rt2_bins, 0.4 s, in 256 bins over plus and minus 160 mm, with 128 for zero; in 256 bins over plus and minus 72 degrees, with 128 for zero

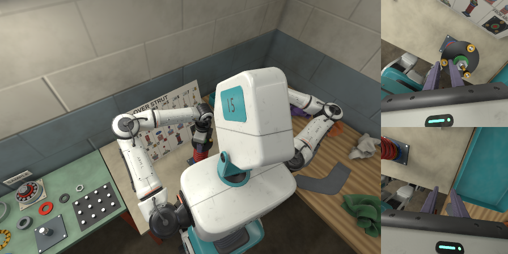R 371 -349 1028, 0 0 -100, 36 -93 0, 36. L 328 -34 1023, -1 0 -100, 74 -67 -1, 24. Base. Camera -102 238 1856, 54 -27 -80, -42 -91 2

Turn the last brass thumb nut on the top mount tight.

0 128 128 128 128 128 128 184 128 128 128 128 128 128 236 128 128 128
